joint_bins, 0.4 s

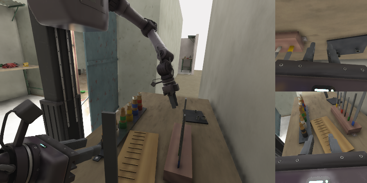R joints 31 75 -97 82 2 59 29, 305 -294 161, 16 91 -37, 98 -18 0, 38. L joints 53 52 -100 94 -29 -31 -76, 461 224 99, 35 -6 -93, 18 98 0, 31. Torso joints 931. Base. Camera 505 -512 379, -33 90 -28, 94 34 2

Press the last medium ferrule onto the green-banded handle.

128 128 128 128 128 128 128 87 128 92 145 46 120 154 142 71 128 128 128 128
